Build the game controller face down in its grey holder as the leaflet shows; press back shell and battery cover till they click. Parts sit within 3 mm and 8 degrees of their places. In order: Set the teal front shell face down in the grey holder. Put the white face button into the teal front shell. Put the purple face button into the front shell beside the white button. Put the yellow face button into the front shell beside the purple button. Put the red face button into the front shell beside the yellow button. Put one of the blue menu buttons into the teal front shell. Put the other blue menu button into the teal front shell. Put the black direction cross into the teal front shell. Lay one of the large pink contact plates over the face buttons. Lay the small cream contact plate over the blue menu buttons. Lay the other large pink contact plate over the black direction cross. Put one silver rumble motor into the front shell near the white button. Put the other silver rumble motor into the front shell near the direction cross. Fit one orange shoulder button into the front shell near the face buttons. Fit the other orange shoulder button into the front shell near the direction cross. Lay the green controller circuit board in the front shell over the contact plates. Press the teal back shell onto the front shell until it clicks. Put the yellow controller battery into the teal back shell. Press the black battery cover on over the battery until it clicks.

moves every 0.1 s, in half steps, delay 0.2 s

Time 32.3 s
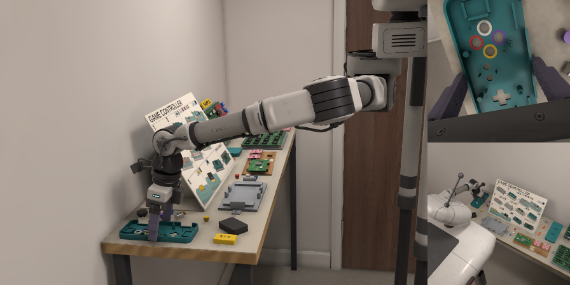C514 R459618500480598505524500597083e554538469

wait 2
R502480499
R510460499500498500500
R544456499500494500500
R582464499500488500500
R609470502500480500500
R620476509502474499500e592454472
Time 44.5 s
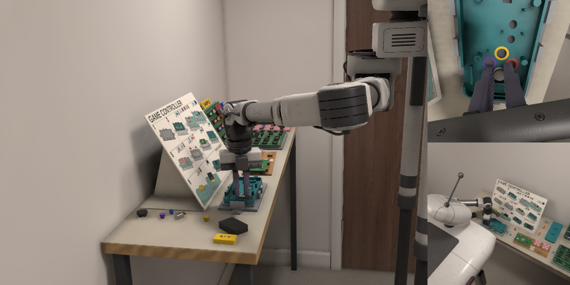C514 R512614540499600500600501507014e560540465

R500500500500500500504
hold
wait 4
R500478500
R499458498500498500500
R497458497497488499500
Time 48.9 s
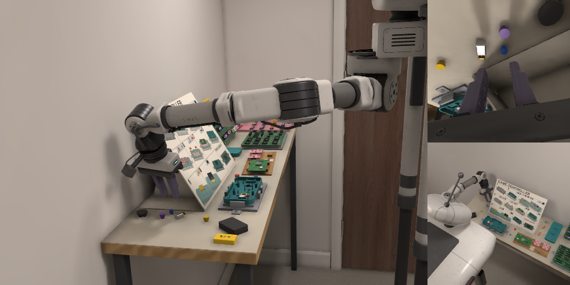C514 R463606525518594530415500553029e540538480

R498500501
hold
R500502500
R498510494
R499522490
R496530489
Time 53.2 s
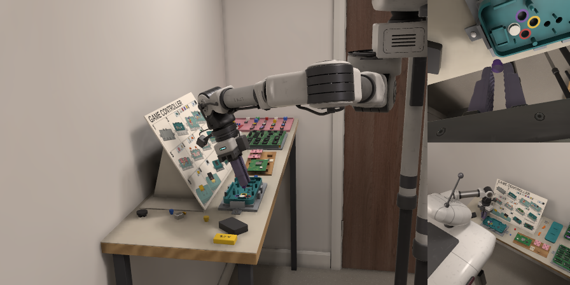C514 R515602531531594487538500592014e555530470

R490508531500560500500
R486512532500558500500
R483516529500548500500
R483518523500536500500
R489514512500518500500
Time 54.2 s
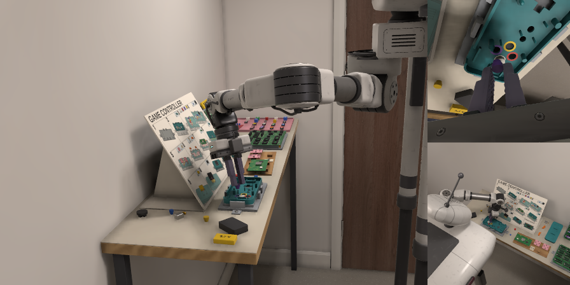C514 R510606542516594470588501547014e541531481

R500506500
R500512500
R500518500e499518496
R500522500
R500522500
R501518502
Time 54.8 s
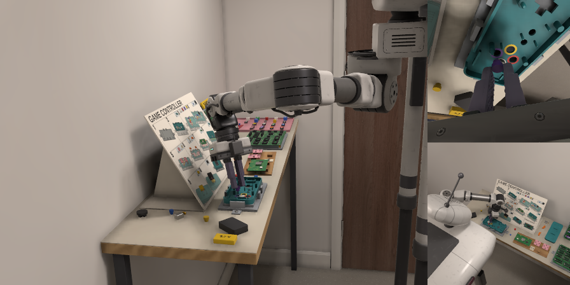C514 R510609542516594470588501547014e540533481

R498512501
R498510501
R500508500
R500506500
hold
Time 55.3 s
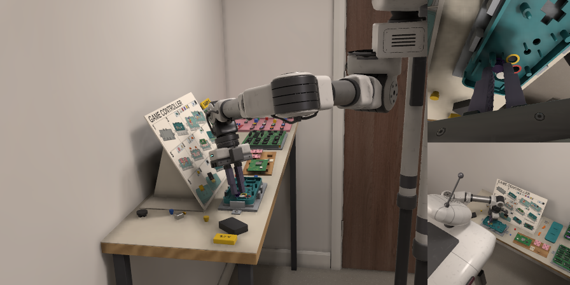C514 R510613542516594470588501548014e540536481

hold
R500500500502500499504
hold
R500500500500500500500
hold
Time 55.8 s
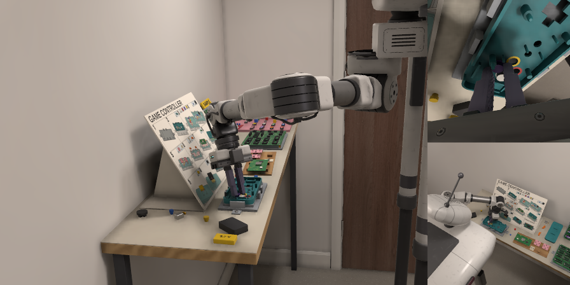C514 R510614542516594470588500547014e540536481

hold
hold
R500478500
R499456496500502500511
R488452483505512502500
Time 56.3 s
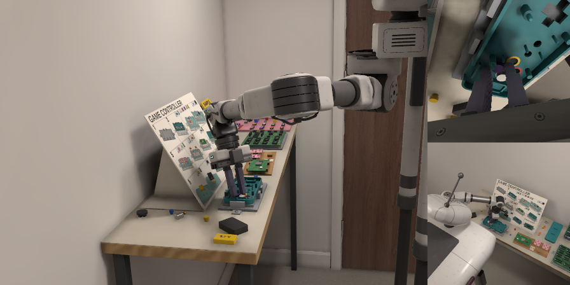C514 R510614542516594470588500548018e540536481

R476462468510524503500
R459474449515540506500
R447484434519552506500
R443494427523558505500
R442500425524560502500
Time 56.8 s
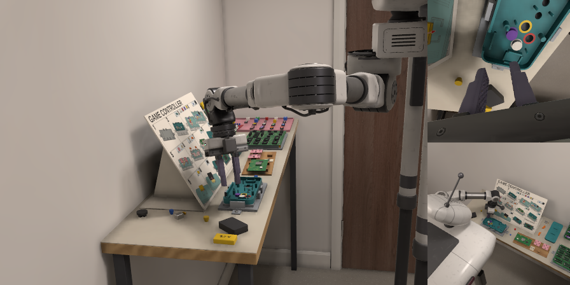C514 R503603534507597476596500527029e547531475

R445508426525560500500
R449512431523556498500
R460518446518546498500
R472520463512532498500
R486514479506518498500
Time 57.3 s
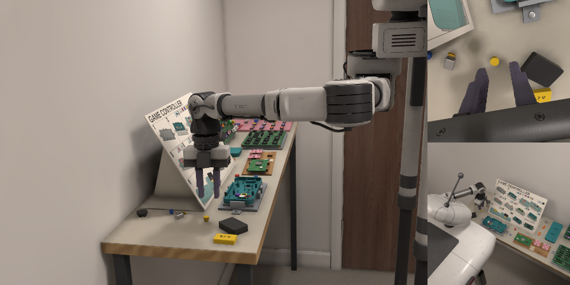C514 R489605515499600496597500475029e562538464

R495506493
hold
hold
R506516517
R509530531
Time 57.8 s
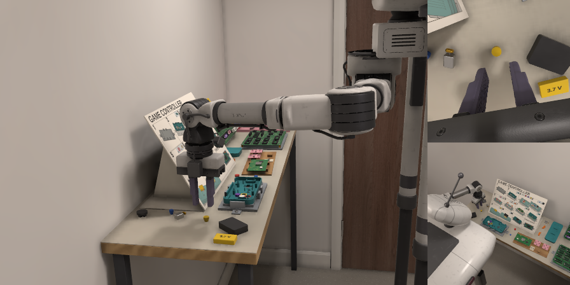C514 R486607511500600500593500464029e563542463

R506536523
R503532508
R500524500
R500518500
R500514500
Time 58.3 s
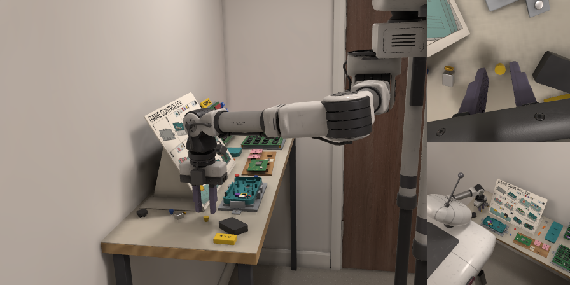C514 R488615515500600500593500464029e562545464

R500512500
hold
hold
R500500500500500500483
hold
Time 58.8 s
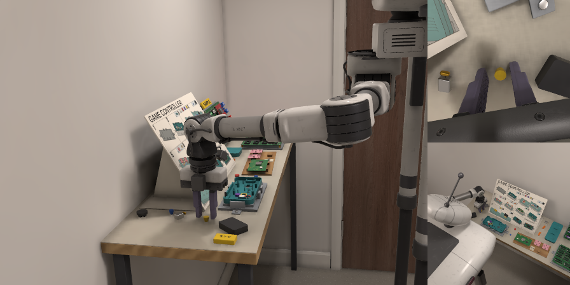C514 R488618515500600500593500465029e562547464

hold
hold
hold
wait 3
R503480501
R504460505500504500500
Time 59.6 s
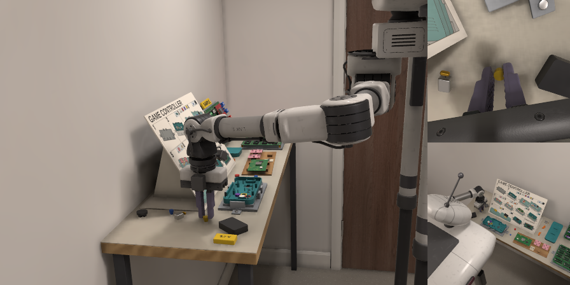C514 R488618515500600500593500465014e562547464

R517452517500514500500
R531454536500528500500e506482498
R546460554500542500500
R555472566500554500500
R561482572500558500500
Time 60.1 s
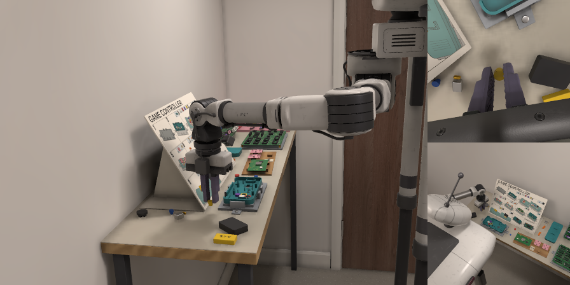C514 R492607520500600500587500451014e563542464

R564490575500560500500
R564498573500558500500
R558506569499554498500
R544514554499542498500
R532518538502530499500
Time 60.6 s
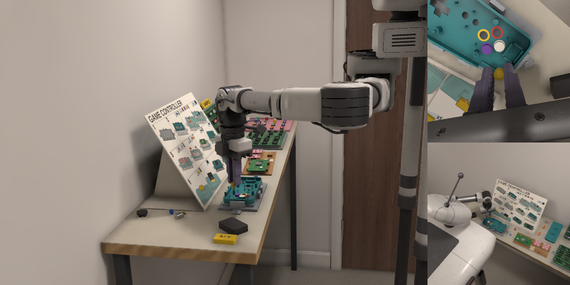C514 R509604540499600500551501414014e561540465

R517514519502516499500
R506508506
hold
R500500500500500500500
hold
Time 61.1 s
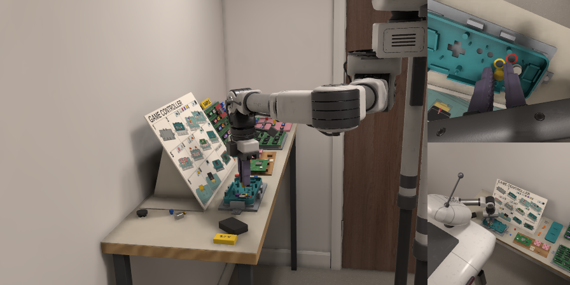C514 R515607546500600500533500406014e557541467

hold
R498506501
R498514501
R498520501
R500522500
R500520500
R500516500
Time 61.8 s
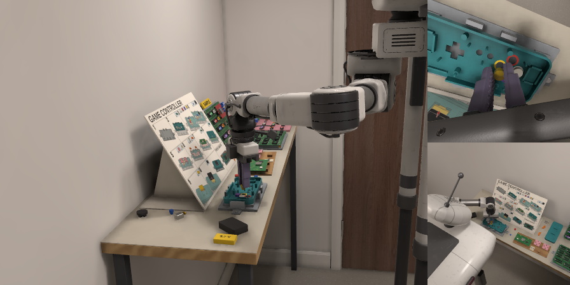C514 R514610547500600500533500406014e557542467

R500512500
R500510500
hold
R498506501
hold
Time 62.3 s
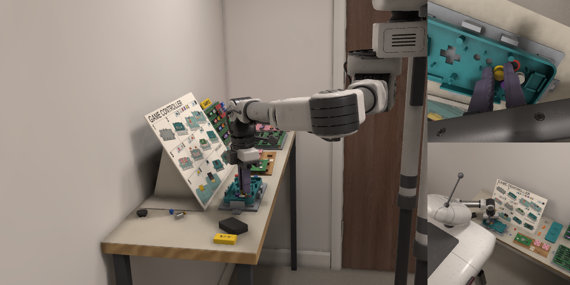C514 R515614547500600500533500406014e557544467

hold
hold
R498500501500500500504
hold
hold
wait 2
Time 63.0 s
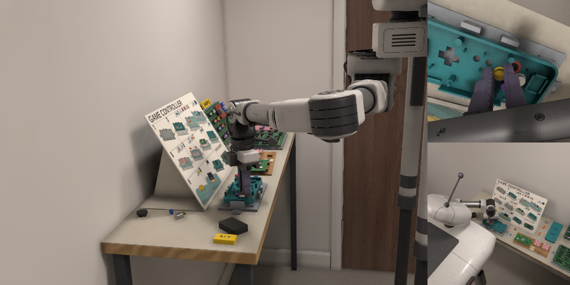C514 R515614547500600500533500406014e556544467

hold
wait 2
R502480499e505498496
R501458502
R500442511500504500500
R501438527500510500511
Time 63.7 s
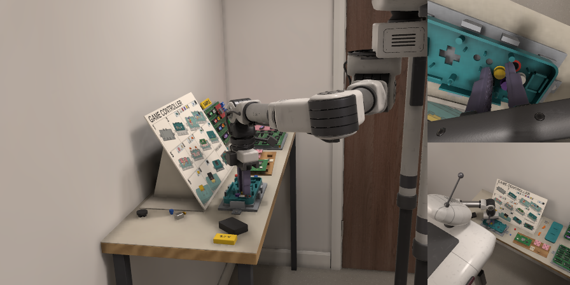C514 R514613547500600500533500406018e556544467

R510454560500522500500
R523478590500534500500
R535496606500542500500
R540504609500542500500
R521512609500540500500
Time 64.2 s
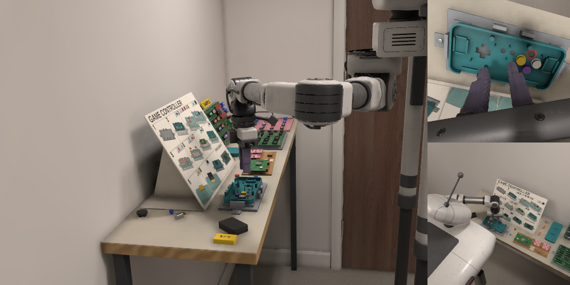C514 R517600559499600500518500402029e548538474

R493516608500538500500
R458518597502530499500
R434518578502522499500
R434516553502514499500
R448514533501508502500
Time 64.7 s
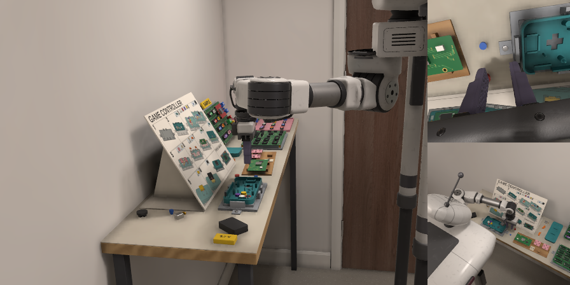C514 R518604587500600500483500401029e526539497

R469510515
hold
hold
hold
hold
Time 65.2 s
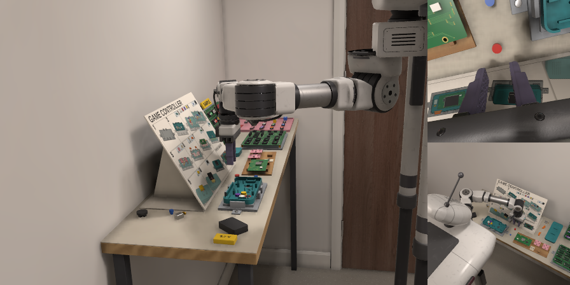C514 R507607595499600500476500403029e521541506

R506510498
R511522496e501520497
R511530496499500498500
R509532497
R506528498
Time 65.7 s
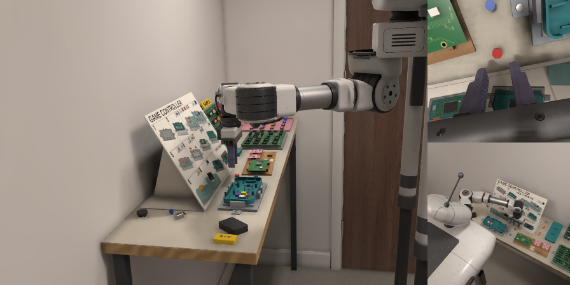C514 R509610595499600500476500403029e521543506

R504522501
R500516500
R498512501
R500510500
R500508500
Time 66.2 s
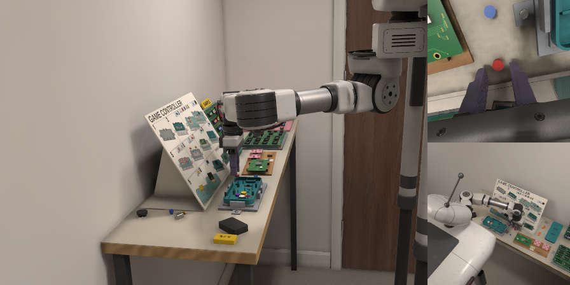C514 R510616595500600500476500403029e521547506

hold
hold
R500500500500500500483
hold
hold
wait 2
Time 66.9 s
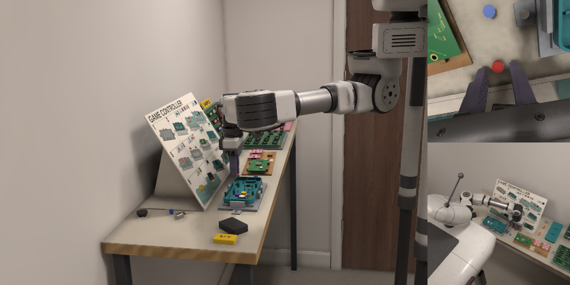C514 R510617595500600500476500403029e521547506

hold
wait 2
R500478500
R501458497500498500500
R503450484500488500500
R504454469500476500500
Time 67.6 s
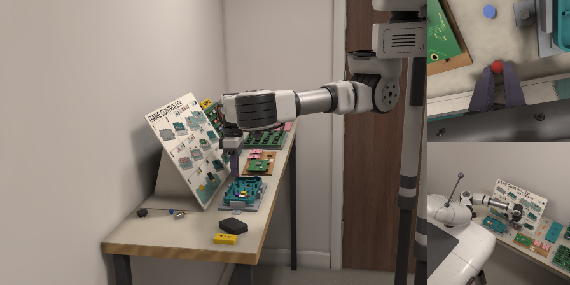C514 R510616595500600500476500403014e521546506

R504462452500460500500
R508470438500448500500
R509480429500442500500
R509486427500438500500
R508490425500438500500
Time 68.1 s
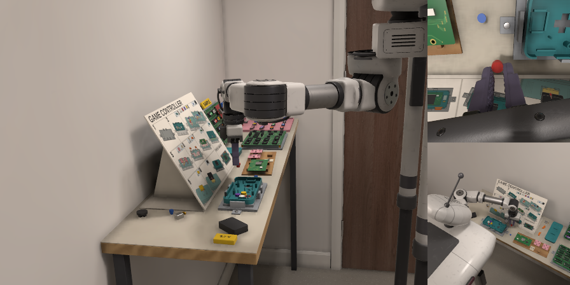C514 R511604585500600500504500400014e527540496

R510494425500438500500e557498438
R510498425499438498500
R508500425499438498500
R508502425500438500500
R510506426500438500500
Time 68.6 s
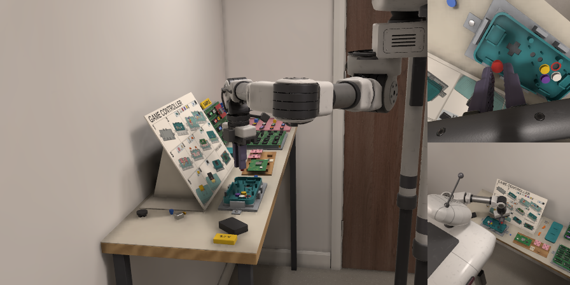C514 R513602565500600501558501418014e541538479

R509510427500440500500
R508512432497444499500
R506516445499454498500
R504520463500466500500
R502516480500482500500
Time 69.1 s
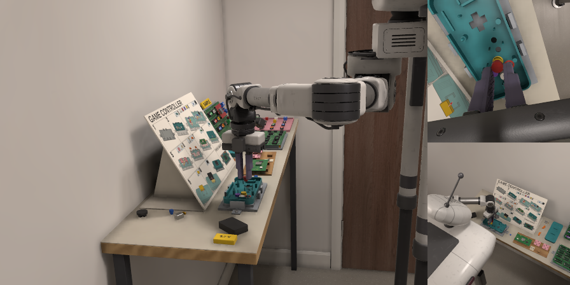C514 R515604545500600500592500461014e559537466

hold
hold
R500500500
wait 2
R500508500
R499516498
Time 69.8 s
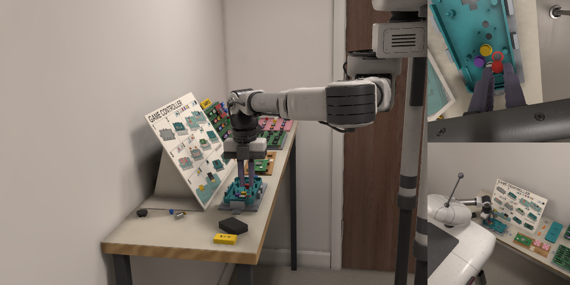C514 R516607540500600500597500476014e564539464

R499522498
R500520500
R500516500
R500514500e498514501
R500512500
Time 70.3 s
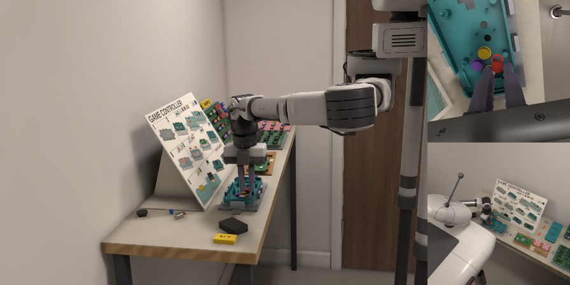C514 R516611540500600501597500476014e563540464

R500508500
hold
hold
R500500500
hold
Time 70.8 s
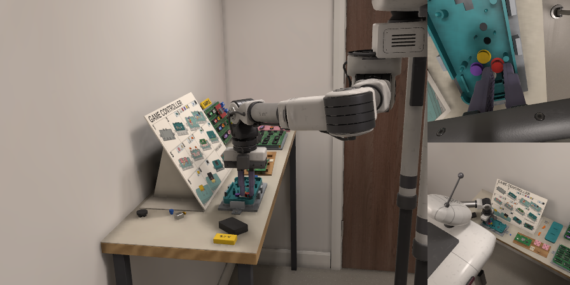C514 R516613540500600500597500476014e563543464

R500500500500500500503
hold
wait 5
R500478500
R497456497500502500509
R482450479506512498500
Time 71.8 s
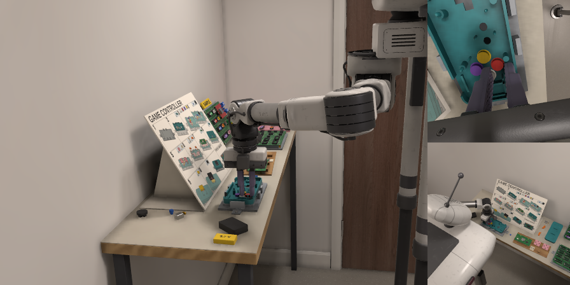C514 R516613540500600500597500476017e563543464

R465456455513524495500
R448470429521538493500
R432484415524548490500
R415498420525552487500
R402508437523548486500
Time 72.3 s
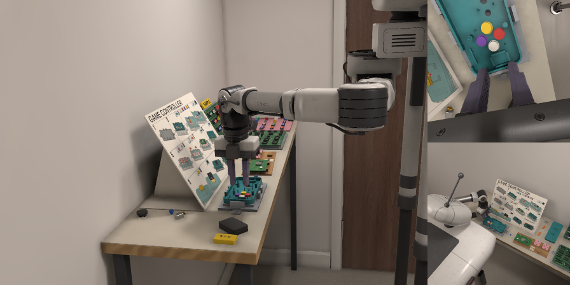C514 R509602531504600509592500460026e569541461

R389514467517540488500
R379516493511530490500
R378516519506522494500
R385516534503514497500
R408514539499508498500
